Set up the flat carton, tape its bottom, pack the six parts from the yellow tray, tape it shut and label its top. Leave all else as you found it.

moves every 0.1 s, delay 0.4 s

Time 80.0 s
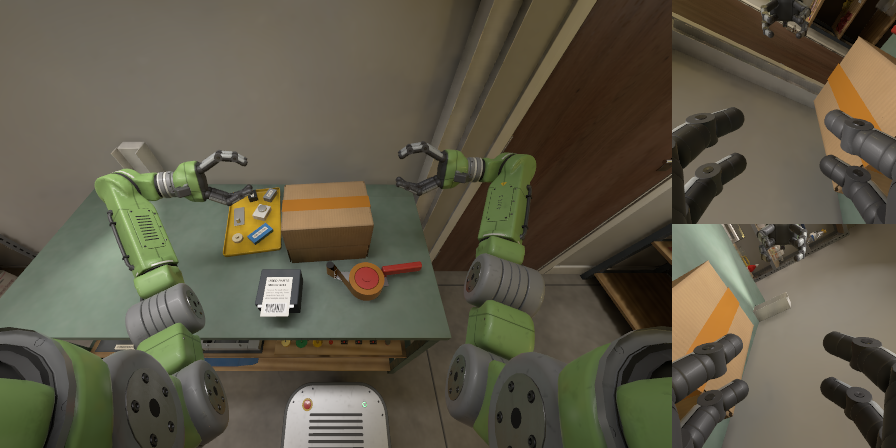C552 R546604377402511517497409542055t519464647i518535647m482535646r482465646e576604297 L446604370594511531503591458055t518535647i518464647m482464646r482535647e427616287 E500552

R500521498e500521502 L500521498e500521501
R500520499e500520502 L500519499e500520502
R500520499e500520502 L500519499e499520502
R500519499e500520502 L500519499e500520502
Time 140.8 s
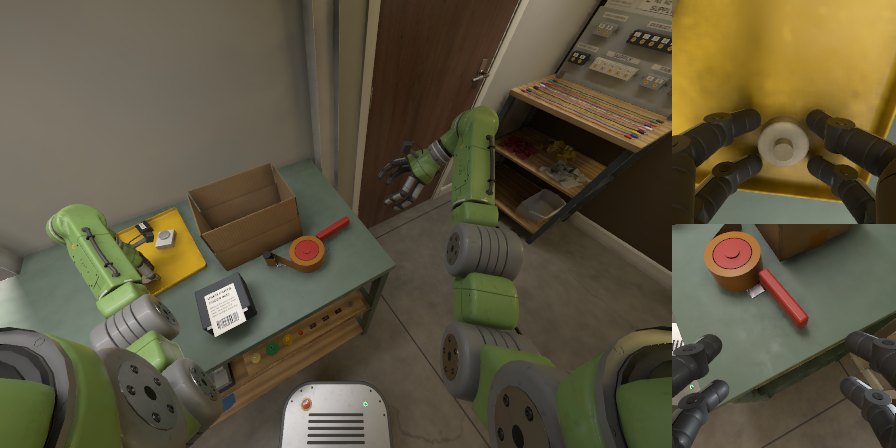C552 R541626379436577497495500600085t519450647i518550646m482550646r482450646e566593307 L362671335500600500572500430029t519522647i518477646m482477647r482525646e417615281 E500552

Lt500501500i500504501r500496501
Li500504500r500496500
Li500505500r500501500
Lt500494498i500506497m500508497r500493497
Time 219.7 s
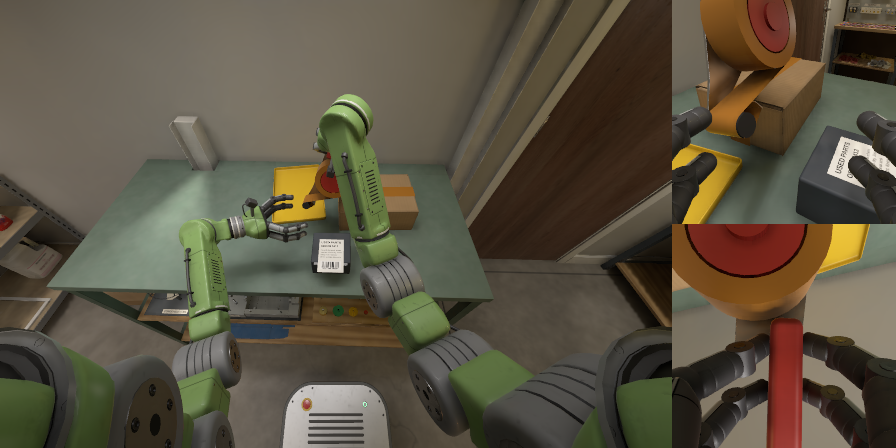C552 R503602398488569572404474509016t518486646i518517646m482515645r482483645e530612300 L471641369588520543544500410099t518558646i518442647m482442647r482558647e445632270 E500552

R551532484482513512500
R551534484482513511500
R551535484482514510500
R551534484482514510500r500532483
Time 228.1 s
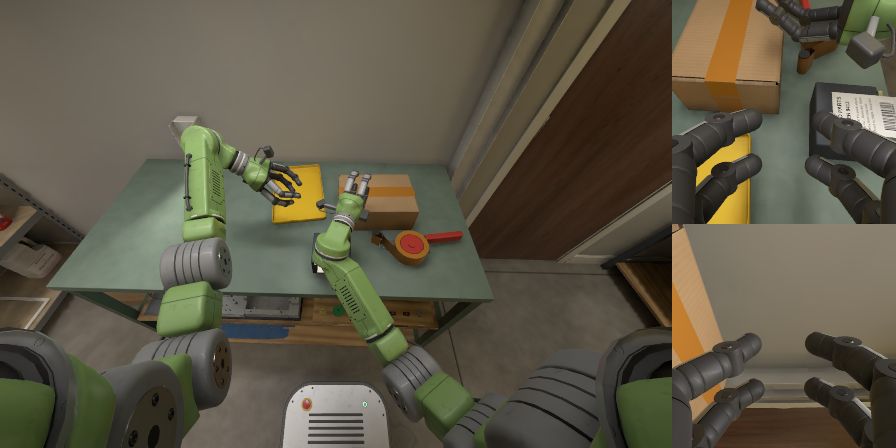C552 R522626387535501594500400501029t519477647i518523647m482522646r482477646e541640264 L473629381577564502503499400035t518527647i518476647m482475646r482525646e441602305 E500552

hold
L501500499
R502499499 L502500499
hold
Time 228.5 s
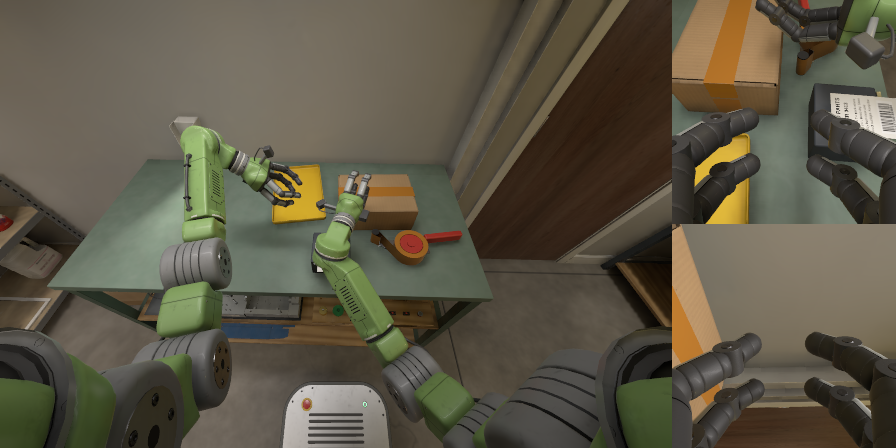C552 R522626388535500594500400500029t519477647i518523647m482522646r482477646e541640264 L472629382577564502504499400035t518526647i518475647m482475646r482525646e441603306 E500552

R502500499
hold
hold
B499500501
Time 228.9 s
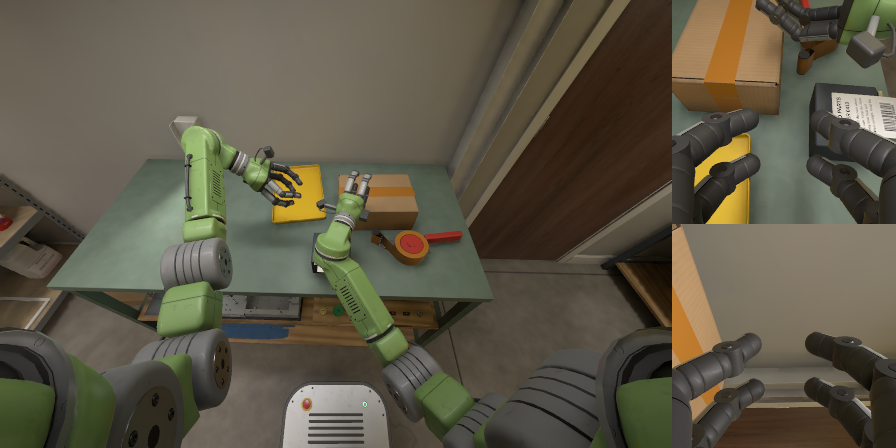C552 R522626388535500594500400500029t519477647i518523647m482522646r482477646e541640264 L473630382577564502504499400035t518525647i518474647m482475646r482525646e441603306 E500552

B492498506
B481495513
B469492520
B459489526
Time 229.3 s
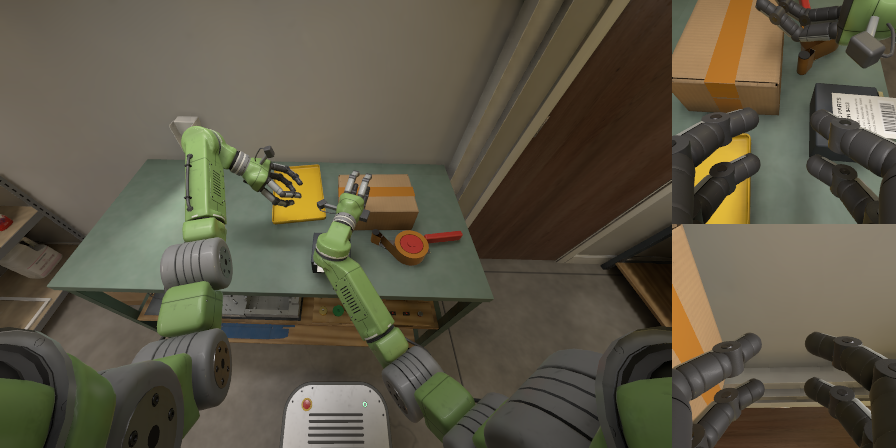C552 R523626388535500594500400500029t519477647i518523647m482522646r482477646e541640264 L473630382577564502504499400035t518525647i518474647m482475646r482525646e441603306 E500552

B450487532
B443485537
B439483539
B437482540
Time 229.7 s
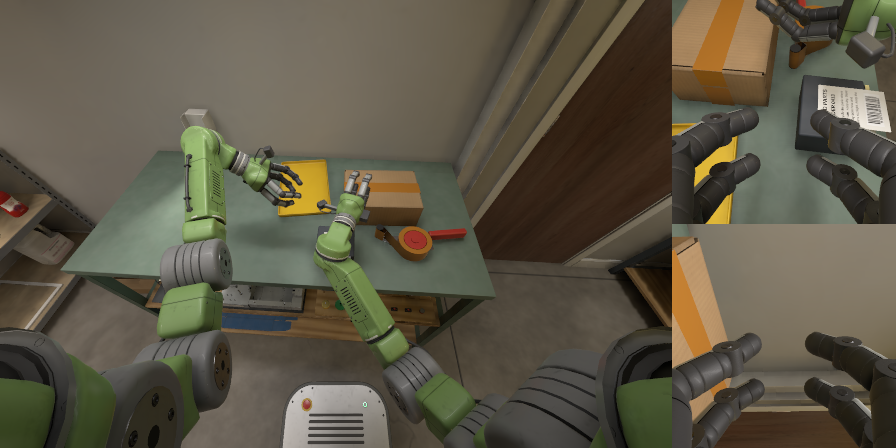C553 R523627386535501594500400501029t519477647i518523647m482522646r482477646e541640263 L473630380577564502504499400035t518525647i518474647m482475646r482525646e442603305 E500552

R502500501 B438483540
B441484539
B447485535
B454487530
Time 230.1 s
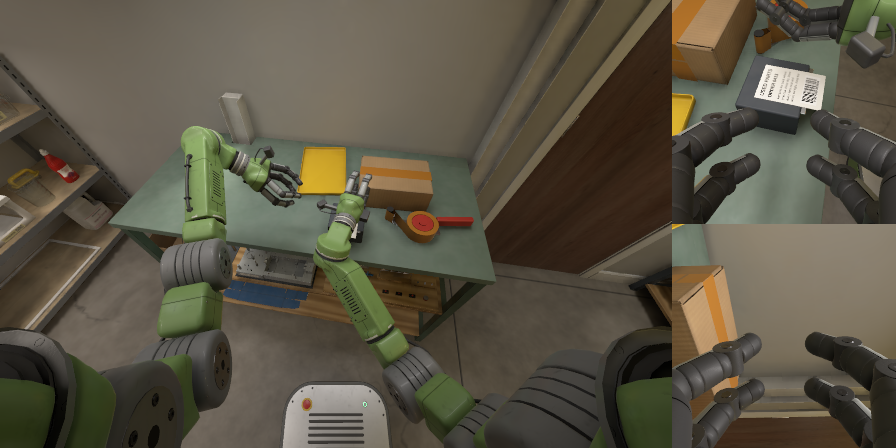C552 R523626388535500594500400500029t519477647i518523647m482522646r482477646e541640267 L473629382577564502504499400035t518525647i518474647m482475646r482525646e442603310 E500552

B463490524
B474494517
B486497510
hold
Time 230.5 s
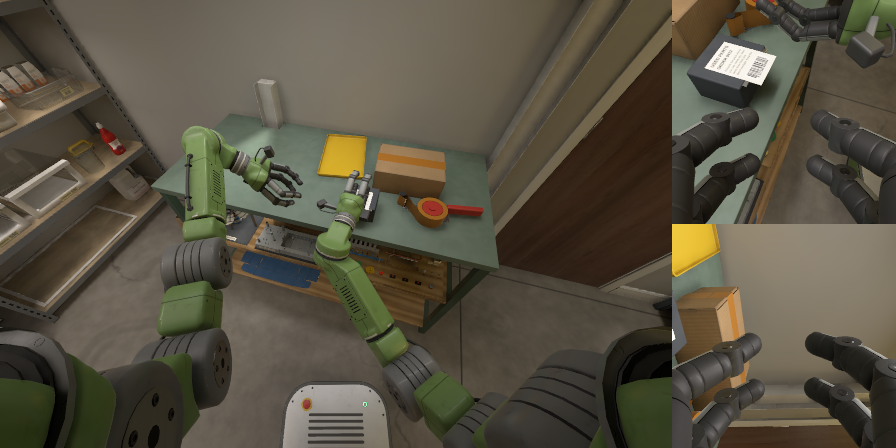C552 R523626389535500594500400500029t519477647i518523647m482522646r482477646e541640268 L473629383577564503504500400035t518525647i518474647m482475646r482525646e441603311 E500552

hold
hold
hold
hold
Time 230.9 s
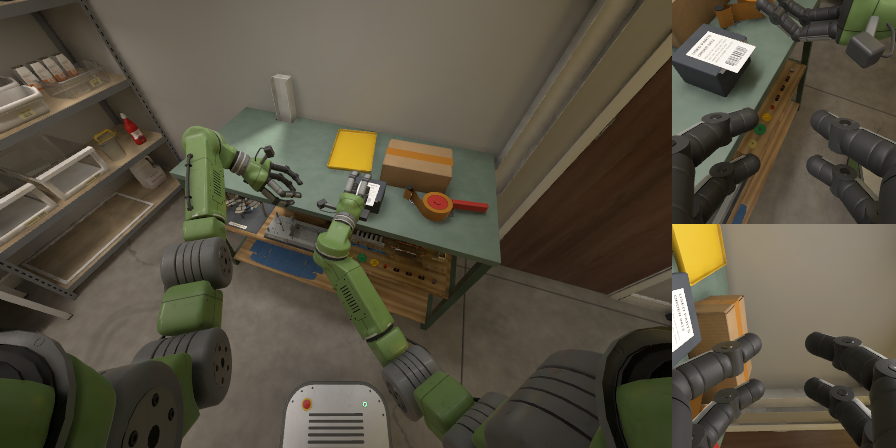C552 R522626389535500594500400500029t519477647i518523647m482522646r482477646e540640267 L472629383577564503504500400035t518525647i518474647m482475646r482525646e440603308 E500552

hold
hold
hold
hold
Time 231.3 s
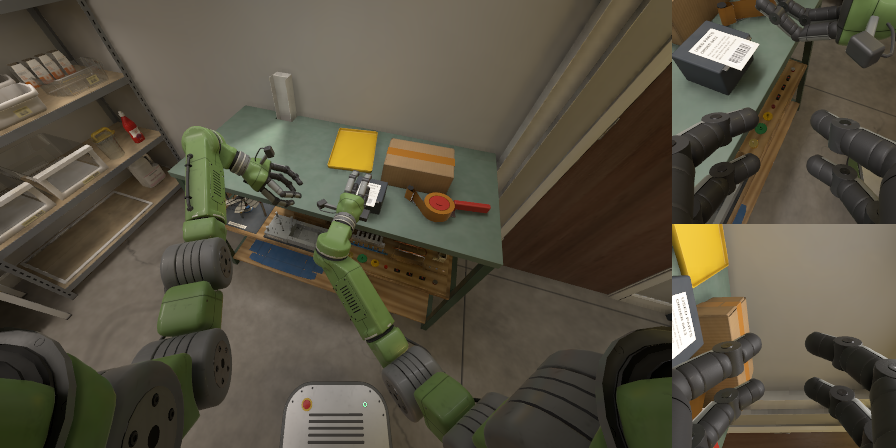C553 R523627387535500594500400501029t519477647i518523647m482522646r482477646e541640263 L473630381577564502504499400035t518525647i518474647m482475646r482525646e441603305 E500552

hold
R500527496
R499554494
R501565498500499500500
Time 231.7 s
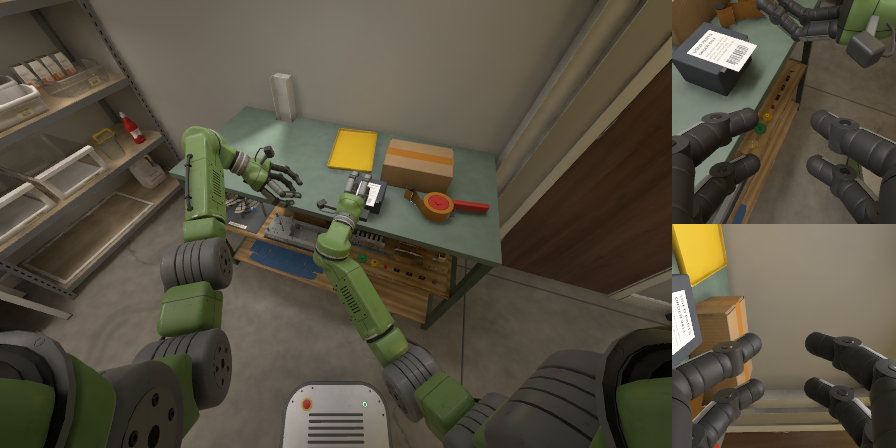C552 R523626388535500594500400500029t519477647i518523647m482522646r482477646e541640265 L473629382577564502504499400035t518525647i518474647m482475646r482525646e441603306 E500552

R503560503
R502538503
R501513501
R501501499
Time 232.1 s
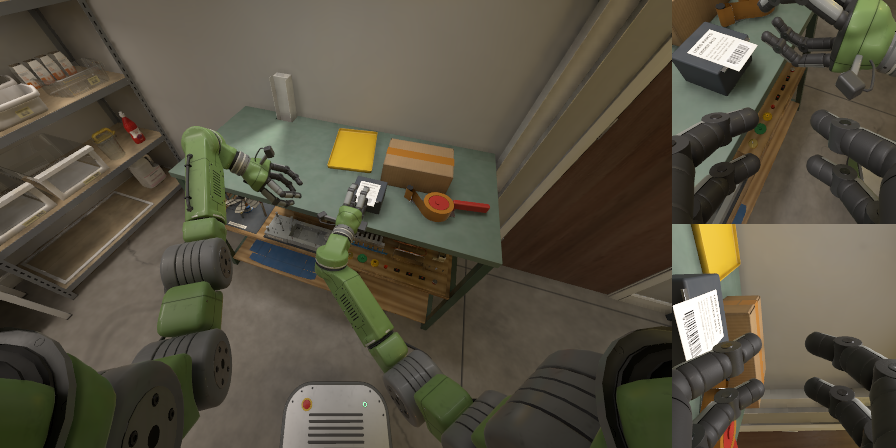C552 R522641387535500594500400500029t519477647i518523647m482523646r482477646e542642263 L473629382577564502504499400035t518525647i518474647m482475646r482525646e441603306 E500552

hold
R501501500
R504513510
R508525519
